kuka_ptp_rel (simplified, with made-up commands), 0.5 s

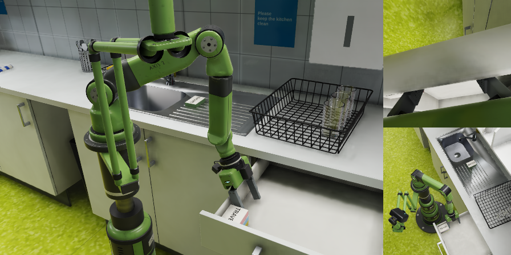R joints 35 62 119 34 -31 6, 311 -277 726, 20 -38 -90, 86 51 -3, 90. Camera -183 -927 1408, 39 80 -45, 89 -46 -6

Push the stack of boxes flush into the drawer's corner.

PTP_REL {A1 -1.66, A2 -10.38, A3 3.65, A4 7.42, A5 6.35, A6 -9.73}
GRIP(90.0)
